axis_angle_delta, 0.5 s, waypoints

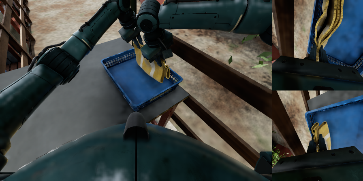R 499 -109 937, 23 -35 -91, -50 76 -42, 10. L 638 -19 938, 23 -37 -90, -49 75 -43, 9. Base. Head 0 52. Camera 104 0 1242, 62 0 -79, 0 -100 0

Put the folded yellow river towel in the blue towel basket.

right position: -3.1 4.7 -5.7; rotation: -0.74 -0.66 -0.14 1.8; gripper: 0.5
left position: -3.0 4.7 -5.7; rotation: -0.80 -0.60 0.08 1.7; gripper: 0.5
base: 0.0 0.0 0.0
